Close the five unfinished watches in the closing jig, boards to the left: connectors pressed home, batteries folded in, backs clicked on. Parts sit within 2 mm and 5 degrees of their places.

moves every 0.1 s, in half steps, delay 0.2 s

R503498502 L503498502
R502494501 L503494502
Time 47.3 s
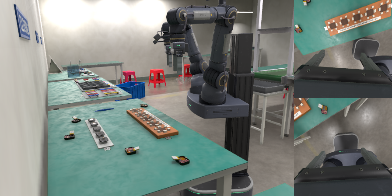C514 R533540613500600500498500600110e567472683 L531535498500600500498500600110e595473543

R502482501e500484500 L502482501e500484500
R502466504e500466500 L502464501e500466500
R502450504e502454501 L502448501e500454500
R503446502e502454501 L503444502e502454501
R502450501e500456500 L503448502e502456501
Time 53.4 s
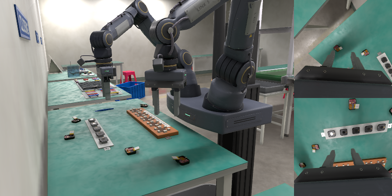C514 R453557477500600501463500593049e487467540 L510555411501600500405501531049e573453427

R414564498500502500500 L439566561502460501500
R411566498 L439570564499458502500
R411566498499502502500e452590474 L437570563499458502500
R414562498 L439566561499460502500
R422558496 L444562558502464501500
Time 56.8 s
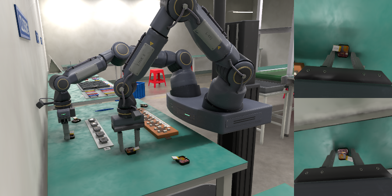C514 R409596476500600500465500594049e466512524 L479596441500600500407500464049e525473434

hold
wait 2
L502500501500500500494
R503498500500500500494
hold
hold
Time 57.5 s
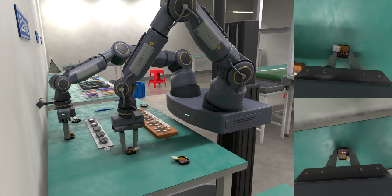C514 R409596476500600500465500594035e466512524 L479596441500600500407500464034e525474434

R502482501 L502484501
R504468505 L500470503500502500500
R516460512500492500500 L505468506500512500500
R530462523500482500500 L512478511500526500500
R552460537500470500500 L518478519500546500500
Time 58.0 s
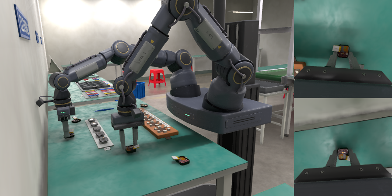C514 R409593476500600500465500594034e466510525 L479593441500600500407500464034e526472434

R568462549500462500500 L525472527500562500500
R581474559500454500500 L529468532500572500500e530484483
R588488566501448498500 L530470533500578500500
R592498567501446498500e517444570 L530482533500580500500
R589500565501448498500 L530492533500580500500
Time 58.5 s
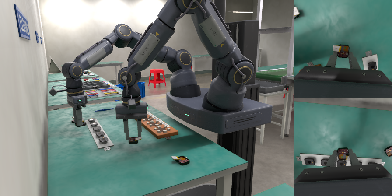C514 R422584485499600500441500581034e469490538 L484587446500600500400500506034e532468432

R589500565501448498500 L532500534501580498500
R589498565501450498500 L530500533501580498500
R591498566501448498500 L532500534500582500500
R590498563500448500500 L532498534500580500500
R590500563500448500500 L532498534500580500500e504504488
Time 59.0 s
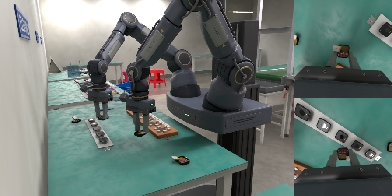C514 R445584502500600500411500546034e476476555 L491585455500600500429500570034e536466430

R587500564501450498500 L531498531500578500500e501508486
R589500565501448498500 L531500531500580500500
R587498564501448498500 L530500533501580498500
R587502564501450498500 L532500534501580498500
R583508560501454498500 L532498534500580500500
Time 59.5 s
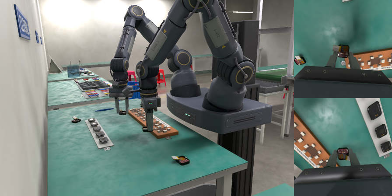C514 R468584518500600500400500501034e485466567 L499584463500600500493500600034e537467428

R570516550500460500500e516492525 L532502534502582501500
R554520538500470500500 L532506534500582500500
R532516521500482500500 L530512530500578500500
R516508509 L527516531500572500500
R506502505 L525516527500562500500
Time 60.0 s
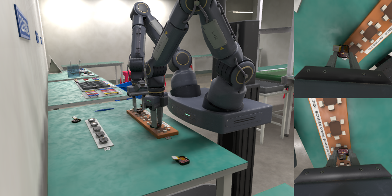C514 R486587532500600500407500464034e491463574 L507585472500600500561500579034e535469427

R502500501500500500500 L520512520500548500500e481516498
L513506512500528500500
L506502505500512500500
hold
L503500500500502500500
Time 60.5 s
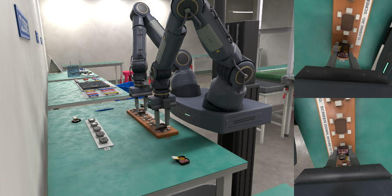C514 R488588533500600500408500460034e491463573 L512589477500600500591500542034e530472428

hold
hold
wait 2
R503506500 L502504501
R503510500 L502508501
R503512500 L500510500
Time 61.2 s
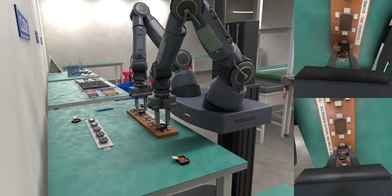C514 R488588533500600500408500460034e491463573 L512589477500600500592500540034e530472428

R503512500 L500510500
R503508500 L503510500
R502504501500500500514 L503506500502500501514
R502502501
hold
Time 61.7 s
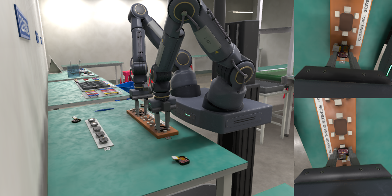C514 R488591533500600500408500460034e488464571 L512592477500600500592500540034e528474429

L502500501
hold
hold
R500498500 L500498500
R496490499 L497490498
R491480498 L492480497
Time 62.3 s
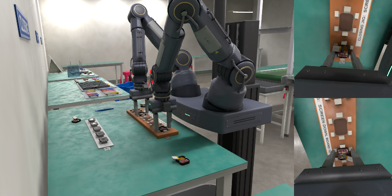C514 R488592533500600500408500460048e488465571 L512592477500600500592500540048e528474428

R481482498 L481482498
R474490498 L474490498
R479502494 L479502494
R493508492 L493510492
R503512492 L502512494
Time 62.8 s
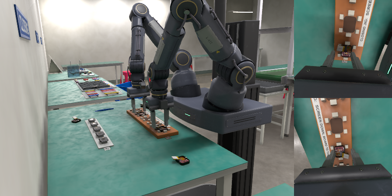C514 R485589533500600500408500460048e490464574 L509589477500600500592500540048e529473427

R504510495 L504510495
R503510500 L501510498
R502508501 L500510500
R502508501 L502508501
R503510500 L502510501
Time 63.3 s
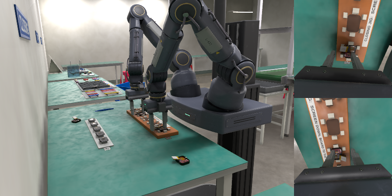C514 R483591531500600500408500460048e487466572 L507591475500600500592500540048e528475427

hold
hold
R501500506501500496500 L501500506501500496500
R503492512502500491500 L503492512503500492500
R506492522504500488500 L505492524507500488500
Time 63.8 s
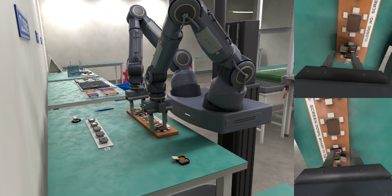C514 R483592531501600501408501460048e486466571 L507592476501600501592499540048e528475427

R509494524505500486500 L508494526506500485500
R508496519506500489500 L507496520
R507492510 L507492510
R508486506500500500500 L511488506
R509486504 L510486503
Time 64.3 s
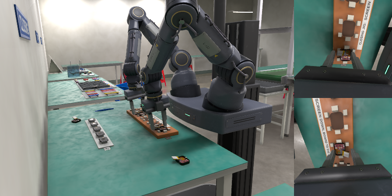C514 R484591536511599505409512461048e486468576 L508591480511599505591488539048e525479425

R512486504498500503500 L514486505500500503500
R518486506497500508500 L517486508498500506500
R524488508494500511500 L523488510494500511500
R526492509496500512500 L526492509495500514500
R526500509496500512500 L527500508496500512500
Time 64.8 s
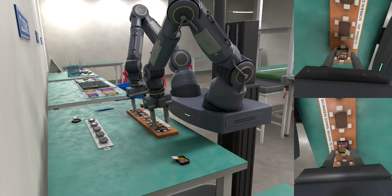C514 R487588537509600504409510460048e491464578 L511587482509600504591490539048e528475427

R525506507496500509500 L525508507496500509500
R522512507 L521514506
R515516504499500502500 L514516505
R509518502 L509516502
R504516501 L504516501
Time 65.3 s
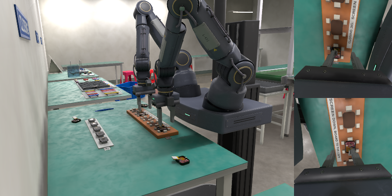C514 R493588539500600500408500460048e495460576 L517588484500600500592500540048e528470434

R504510501 L504512501
R503508500 L503508500
L503504500
hold
hold
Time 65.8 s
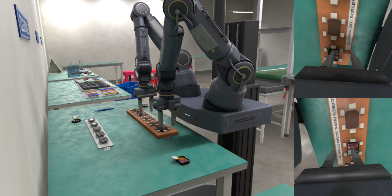C514 R494591540500600500408500460048e491463574 L518592484500600500592500540048e526472436

hold
hold
R502484501 L503484500
R498466499500500500497 L498466499500500500497e526486479
R486460492 L485460494
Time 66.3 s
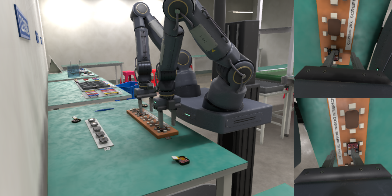C514 R494592540500600500408500460048e491463574 L518592484500600500592500540048e525472436

R466468482 L465468486
R441482468 L437482477
R423494456 L416494469
R407498450 L402500464
R400498447 L395500460
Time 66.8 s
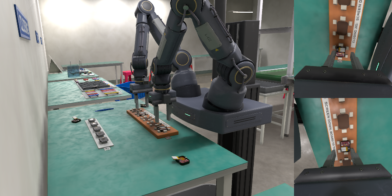C514 R487584536500600500408500460045e496460577 L511584481500600500592500540045e531470430

R398498446 L392498461e475542476
R397500444 L389498458
R395500443 L389498458
R397500444 L390500460
R400506447 L393508462
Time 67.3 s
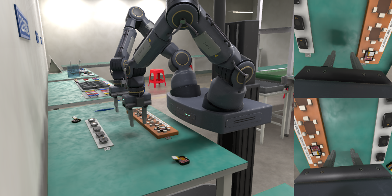C514 R461584523501600500408501460045e483469572 L483584472501600500592500540045e525480424

R406516449 L398516463
R421524458e455560466 L417524470
R440526467 L437526477
R464518481 L462518487
R486508492 L483508492
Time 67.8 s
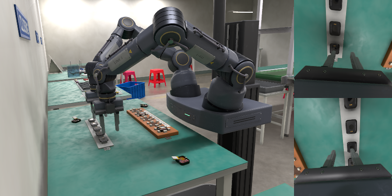C514 R437588510501600500408501460045e471483563 L457587462501600500592499540045e516492426

R497500498
hold
L502498501
hold
R502500501 L502500501
